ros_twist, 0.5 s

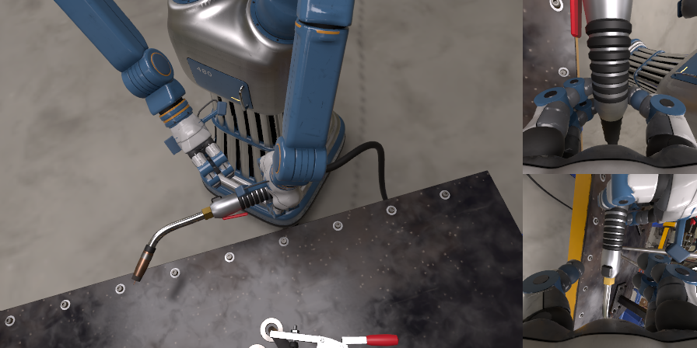R 442 194 179, 29 73 -62, 33 53 78, 62, tips 0 -43 116, 15 42 117, -15 42 117. L 410 301 133, -2 -30 -95, -59 -77 26, 31, tips 0 29 116, 16 -26 117, -15 -23 116. Camera 677 521 976, -31 -28 -91, -50 86 -10

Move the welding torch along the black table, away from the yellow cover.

right_twist: {linear: {x: 0.000, y: 0.005, z: -0.003}, angular: {x: 0.04, y: 0.00, z: -0.02}}
right_gripper: {position: 0.062}
right_thumb: {thumb_x: 0.000, thumb_y: 0.000, thumb_z: 0.000}
right_index: {index_x: 0.000, index_y: 0.000, index_z: 0.000}
right_middle: {middle_x: 0.000, middle_y: 0.000, middle_z: 0.000}
left_twist: {linear: {x: 0.022, y: -0.021, z: 0.002}, angular: {x: -0.02, y: 0.01, z: 0.00}}
left_gripper: {position: 0.016}
left_thumb: {thumb_x: 0.000, thumb_y: 0.000, thumb_z: 0.000}
left_index: {index_x: 0.000, index_y: 0.000, index_z: 0.000}
left_middle: {middle_x: 0.000, middle_y: 0.000, middle_z: 0.000}
